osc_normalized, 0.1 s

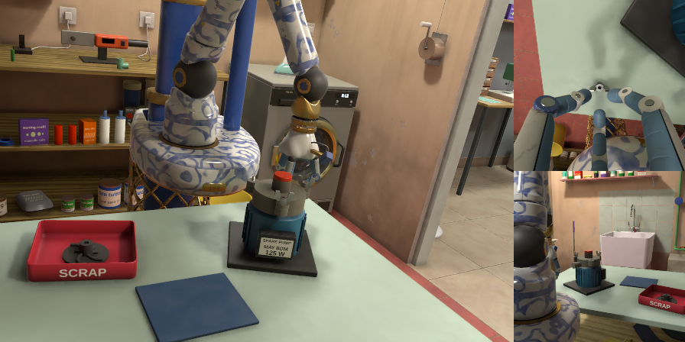R 326 196 58, 1 0 -100, -22 -98 0, 26, tips 0 -21 147, 18 10 146, -18 11 146. Base. Camera 1257 -263 486, -87 34 -35, 31 94 14

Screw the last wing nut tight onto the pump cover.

[0.006, 0.000, -0.034, 0.000, 0.000, 0.000, 0.63, 0.000, 0.000, 0.000, 0.000, 0.000, 0.000, 0.000, 0.000, 0.000, 0.000, 0.000, 0.000]
